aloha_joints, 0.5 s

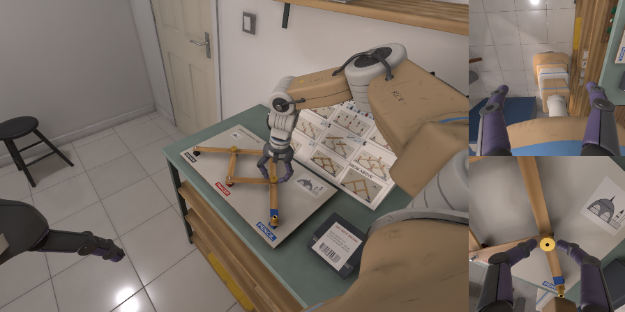R joints 92 54 -124 72 -59 10 -97, 397 -496 69, 0 0 -100, -88 -48 0, 32, tips 0 -24 145, 0 24 146. L joints 127 2 -90 105 -81 36 -74, 284 48 350, -1 0 -100, 0 -100 0, 126, tips 0 75 146, 0 -74 147. Torso joints 587. Base. Head -40 42. Camera 81 -57 643, 57 -48 -67, -64 -77 0
[2.211, 0.030, -1.565, 1.832, -1.410, 0.621, -1.284, 1.00, 0.000, 0.075, 0.146, 0.000, -0.074, 0.147, 1.613, 0.935, -2.168, 1.264, -1.028, 0.183, -1.696, 0.25, 0.000, -0.024, 0.145, 0.000, 0.024, 0.146, 0.587, 0.000, 0.000, 0.000, -0.700, 0.735]

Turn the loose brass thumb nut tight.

[2.213, 0.031, -1.565, 1.831, -1.410, 0.623, -1.286, 1.00, 0.000, 0.075, 0.146, 0.000, -0.074, 0.147, 1.635, 0.932, -2.205, 1.278, -1.008, 0.192, -2.522, 0.18, 0.000, -0.020, 0.145, 0.000, 0.019, 0.146, 0.586, 0.000, 0.000, 0.000, -0.698, 0.735]
